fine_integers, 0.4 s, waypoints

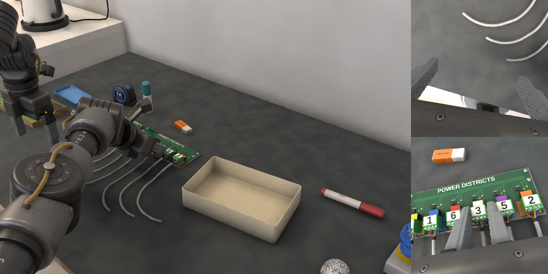R 805 48 24, 74 -10 -67, -14 -99 0, 22. L 599 233 106, 0 0 -100, 0 -100 0, 110. Camera 153 -529 619, 70 46 -55, 54 -84 -2
80549,4758,2402,28115,-1922,12537,2219,59923,23280,10625,31414,-1,-24,11000

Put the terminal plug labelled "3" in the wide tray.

80550,4830,2426,28116,-1929,12523,19,59953,23299,10614,31414,3,-18,11000
